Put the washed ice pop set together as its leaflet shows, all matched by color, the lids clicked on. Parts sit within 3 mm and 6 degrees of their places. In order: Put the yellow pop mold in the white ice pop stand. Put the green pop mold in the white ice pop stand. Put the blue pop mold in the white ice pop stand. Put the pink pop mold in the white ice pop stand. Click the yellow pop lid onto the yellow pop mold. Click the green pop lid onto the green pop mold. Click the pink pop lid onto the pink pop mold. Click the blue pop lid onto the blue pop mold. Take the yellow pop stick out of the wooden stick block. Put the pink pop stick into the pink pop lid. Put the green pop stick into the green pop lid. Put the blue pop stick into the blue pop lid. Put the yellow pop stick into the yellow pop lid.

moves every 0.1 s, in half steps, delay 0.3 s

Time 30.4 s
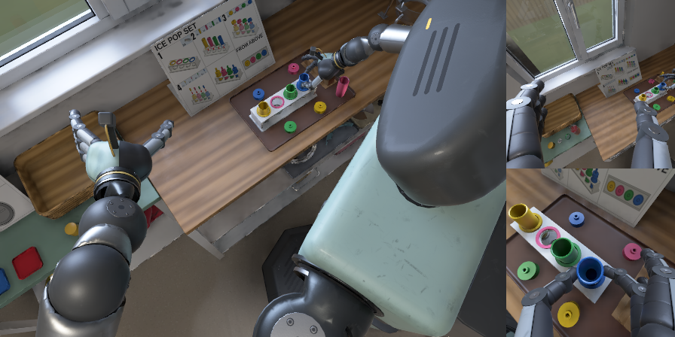C568 R534753444438577516521497598031t500474645i523578645m500523646r477578645e630662388 L436623322473545585595528515126t500576645i523426647m500426647r477426647e432619198

hold
hold
R501502498t500510497m500485495
Rt500503499m500495499
Rt500499500m500501500
hold
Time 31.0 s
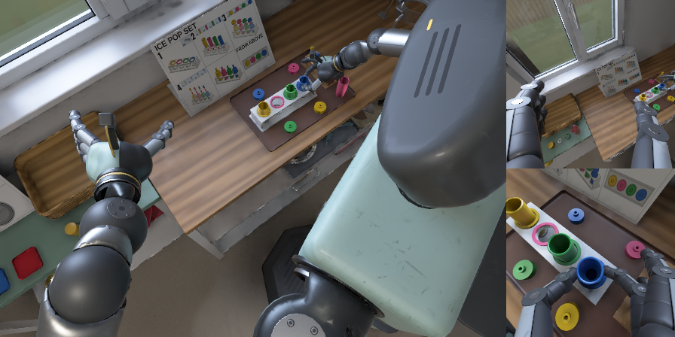C568 R534755443438577516521497598031t500474645i523578645m500523646r477578645e629663387 L436623322473545585595528515126t500576645i523426647m500426647r477426647e432619198

Rt500499500
R501496498t500499500m500501500
R501480498t500496500m500502500
R503462500t500492500i500508496m500507500r500508496
R511446499t500490500i500514492m500510500r500516491e522458511
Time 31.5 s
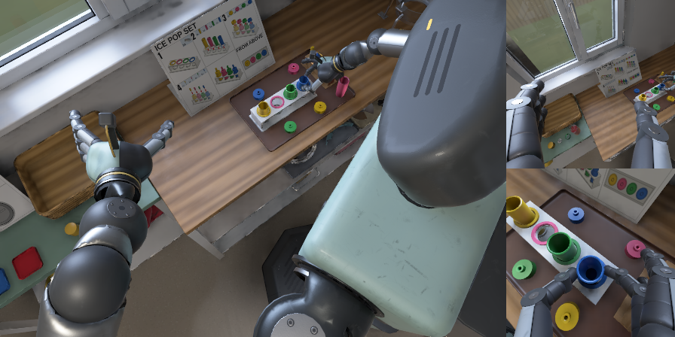C568 R534755443438577516521497598035t500473645i523578645m500525647r477578645e629663387 L436623322473545585595528515126t500576645i523426647m500426647r477426647e432619198

R528440497501498498500t500489500i500514492m500512500r500517491e529448508
R554456497500494497500i500513491r500516489
R577480498498494499500t500494500i500511492r500511492
R591498499500494500500i500509494r500507494
R597506499500494500500
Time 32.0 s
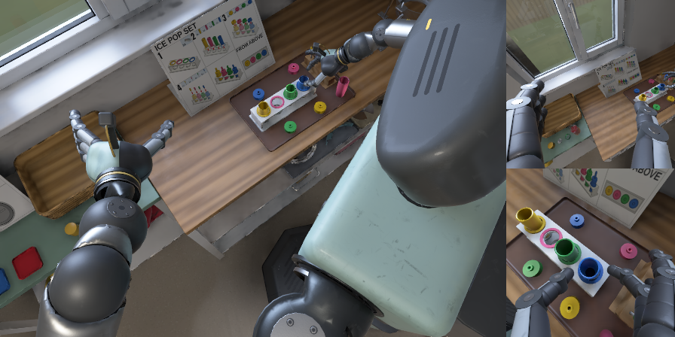C568 R538744443439577516520496598055t500463645i523590638m500536647r477593637e636652388 L436623322473545585595528515126t500576645i523426647m500426647r477426647e432619198

R594508499500494500500i500504497r500501499e525500463
R588508497498494499500r500503497e519518458
R565506496e511516470
R541504497500498500500e505512481
R523502498e502508491
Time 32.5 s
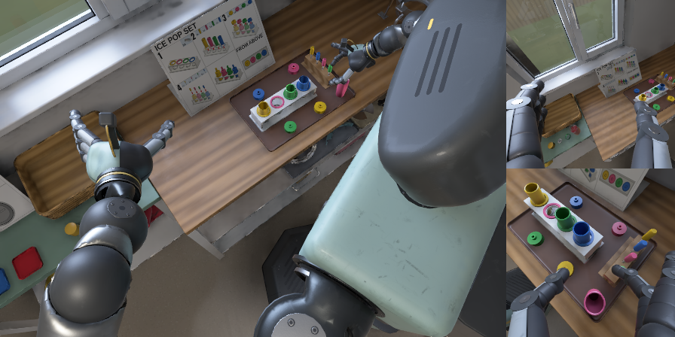C568 R563745443438578512515497599062t500459645i523602630m500539647r477599632e644650379 L436623322473545585595528515126t500576645i523426647m500426647r477426647e432619198

Rr500503497e500504497
hold
hold
Rr500503498
hold
